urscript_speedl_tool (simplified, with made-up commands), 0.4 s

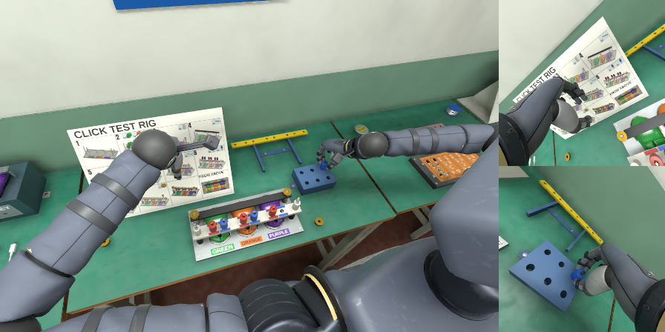R 302 674 534, 0 100 -1, -45 1 89, 15, tips 14 31 124, 24 61 126, 6 60 125, -10 40 64, -21 40 57. L -166 520 381, -1 100 0, 29 0 -96, 32, tips 15 -23 124, 24 -70 125, 6 -70 126, -10 -40 66, -22 -39 59. Base. Camera 742, 4 79 61, 100 -5 0

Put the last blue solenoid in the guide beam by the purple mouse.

right: speedl(in_tool([0.000, 0.000, -0.015, 0.00, 0.00, 0.00]), a=5)
right: rq_move(254)
right: set_thumb([0.000, 0.000, 0.000])
right: set_index([0.000, 0.000, 0.000])
right: set_middle([0.002, -0.004, -0.002])
right: set_ring([0.000, 0.000, -0.010])
right: set_little([0.000, 0.000, -0.006])
left: speedl(in_tool([0.000, 0.000, 0.000, 0.00, 0.00, 0.00]), a=5)
left: rq_move(169)
left: set_thumb([0.000, 0.000, 0.000])
left: set_index([0.000, 0.000, 0.000])
left: set_middle([0.000, 0.000, 0.000])
left: set_ring([0.000, 0.000, 0.000])
left: set_little([0.000, 0.000, 0.000])
set_base([0.000, 0.000, 0.000])
